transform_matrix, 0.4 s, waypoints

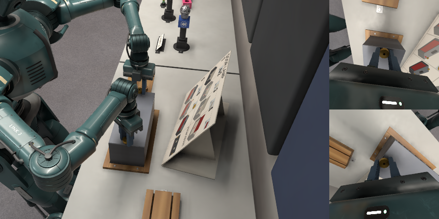R 418 -127 132, 0 0 -100, -74 67 0, 26. L 419 132 131, 0 0 -100, 100 -8 0, 24. Base. Camera 573 -832 927, -4 74 -67, 99 10 5
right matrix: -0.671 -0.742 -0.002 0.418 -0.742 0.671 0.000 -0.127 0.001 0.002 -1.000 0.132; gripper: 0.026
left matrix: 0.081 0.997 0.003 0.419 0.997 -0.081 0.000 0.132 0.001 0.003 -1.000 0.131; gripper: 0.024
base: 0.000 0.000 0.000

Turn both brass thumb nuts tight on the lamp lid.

right matrix: -0.989 -0.150 -0.006 0.419 -0.150 0.989 -0.001 -0.127 0.006 0.000 -1.000 0.132; gripper: 0.000
left matrix: 0.698 0.716 0.002 0.419 0.716 -0.698 -0.001 0.132 0.001 0.002 -1.000 0.131; gripper: 0.000
